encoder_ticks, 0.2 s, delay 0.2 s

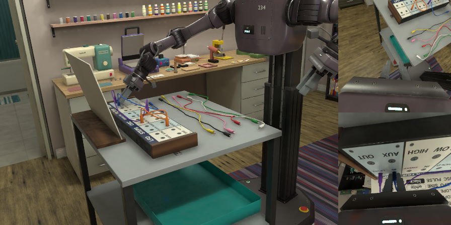R joints 45 53 -54 88 -37 -43 97, 662 -314 67, 70 -12 -71, 18 98 1, 10. L joints 99 94 -90 98 -76 26 -123, 445 432 208, 33 -45 -83, -69 -71 12, 22. Torso joints 785. Base. Camera 1323 943 491, -56 -76 -33, -79 61 -6
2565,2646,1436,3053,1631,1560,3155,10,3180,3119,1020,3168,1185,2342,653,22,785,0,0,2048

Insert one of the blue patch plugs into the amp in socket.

2563,2648,1445,3062,1621,1555,3160,0,3181,3122,1021,3167,1183,2343,650,22,784,0,0,2048
